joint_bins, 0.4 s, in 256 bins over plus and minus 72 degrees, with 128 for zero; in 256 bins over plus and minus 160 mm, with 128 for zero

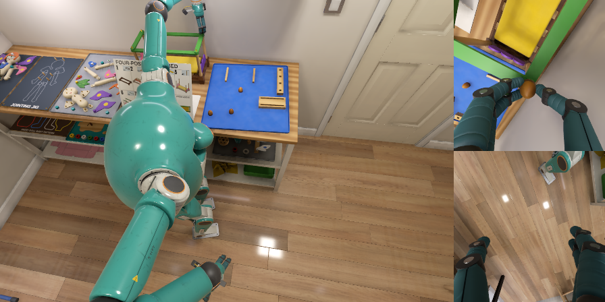R joints 65 134 -113 144 69 -36 -22, 112 -456 64, 1 1 -100, 64 77 1, 126, tips 0 -75 146, 12 74 147, -12 74 147. L joints 18 112 -36 47 -54 85 50, 250 779 247, 1 -1 -100, -12 99 -1, 17, tips 0 17 145, 12 -16 146, -12 -17 146. Torso joints 472. Base. Camera 195 -501 1024, 5 51 -86, 98 -19 -5

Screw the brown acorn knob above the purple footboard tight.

128 128 128 128 128 128 128 255 128 128 128 128 128 128 128 128 128 129 127 129 128 126 128 44 4 128 130 130 128 127 129 128 126 129 128 128 128 128
